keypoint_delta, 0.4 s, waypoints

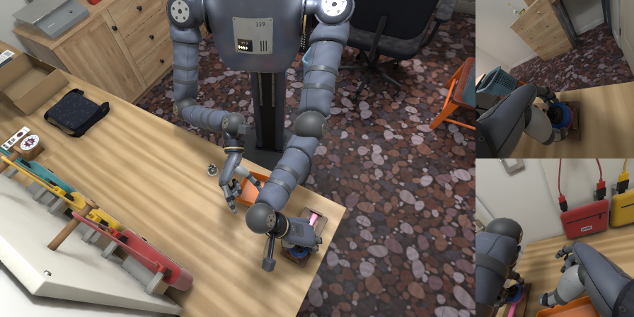R -59 730 319, 52 58 -63, -78 0 -63, 57, tips 15 -2 124, 15 96 126, 6 44 74, -10 40 66, -22 39 60. L 83 830 203, 0 100 0, -100 0 6, 53, tips 16 -12 125, 24 -80 126, 5 -79 125, -10 -43 56, -22 -42 51. Base. Camera 871, -10 84 53, 99 12 0

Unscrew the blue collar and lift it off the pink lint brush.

R500500500504501503497501497t500500501i500500500m500500500r500500500l500500500 L500501500489500525511500475t499507500i500492500m500491500r500502506l500502504 B500500500
